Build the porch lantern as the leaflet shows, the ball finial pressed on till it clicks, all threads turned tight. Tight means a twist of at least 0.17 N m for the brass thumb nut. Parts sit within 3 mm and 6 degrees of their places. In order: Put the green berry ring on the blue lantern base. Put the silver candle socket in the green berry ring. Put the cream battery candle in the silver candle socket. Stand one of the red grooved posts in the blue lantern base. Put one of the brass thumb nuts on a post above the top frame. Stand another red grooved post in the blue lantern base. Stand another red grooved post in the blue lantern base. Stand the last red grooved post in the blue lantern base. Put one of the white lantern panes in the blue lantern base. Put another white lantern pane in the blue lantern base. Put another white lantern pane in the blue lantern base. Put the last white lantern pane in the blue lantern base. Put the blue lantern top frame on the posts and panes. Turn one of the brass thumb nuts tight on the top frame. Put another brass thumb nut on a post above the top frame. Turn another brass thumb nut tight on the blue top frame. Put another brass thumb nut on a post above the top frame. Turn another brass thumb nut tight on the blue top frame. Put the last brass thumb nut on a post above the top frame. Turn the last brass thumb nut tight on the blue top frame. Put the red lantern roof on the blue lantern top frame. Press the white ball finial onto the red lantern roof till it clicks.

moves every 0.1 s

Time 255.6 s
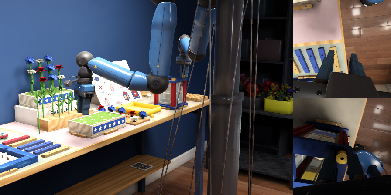C512 R561595881500600500595500469024e571548803 L434602670494600501561504421033e514565660

R499502499500555500500
R499502499499557500500
R499502499499558500500
R499502500500558500500
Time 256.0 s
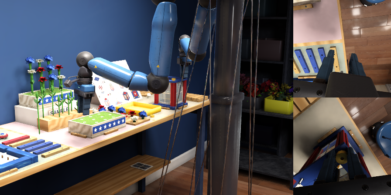C512 R561595881500600500540500408024e571548803 L435602670494600501561504421033e514565660

R499502500500558500500
R499502500500558500500
R499502500500558501500
R499502500500558501500
